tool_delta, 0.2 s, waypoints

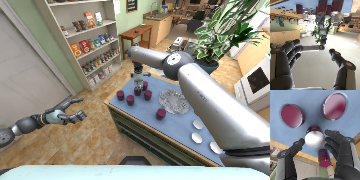R 26 540 532, 1 100 -2, 9 -2 -100, 58, tips 0 -39 145, 23 35 146, 0 37 146, -23 36 146. L -295 428 260, 90 1 43, -43 0 90, 83, tips 0 51 145, 23 -50 147, 0 -50 147, -23 -50 147. Base. Camera 1541, 0 74 67, 100 0 0

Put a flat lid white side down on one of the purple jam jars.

R500500508500500500497t500501500i500501500m500499500r500500500 L500500500500500500501t500500500i500499500m500499500r500499500 B500500500
